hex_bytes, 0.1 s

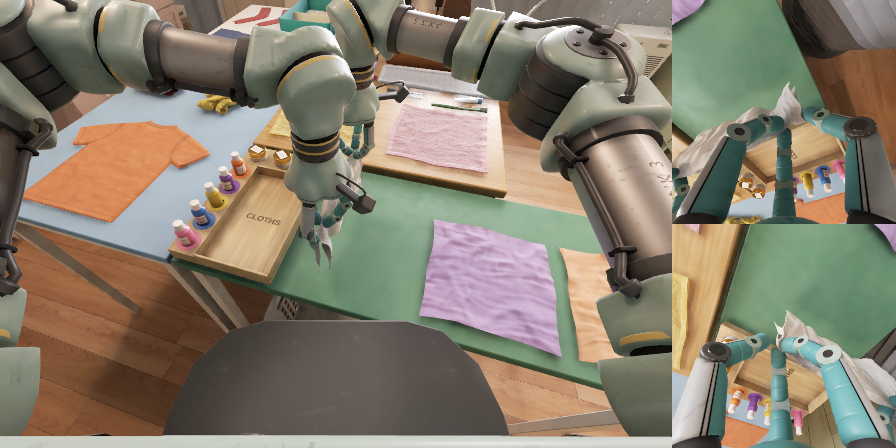R 33 381 490, 1 100 3, -30 3 -95, 13, tips 0 -26 147, 10 0 145, -5 -5 146. L -25 381 304, 1 100 0, -30 0 -95, 18, tips 0 34 147, 8 -4 146, -8 -4 146. Base. Head 0 52. Camera 554, 0 79 62, 100 0 0

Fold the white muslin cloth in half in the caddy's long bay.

800800800800800800E43800800800800800800800800800800800800800800800F9D8008008008008008008008008008038217FF800800
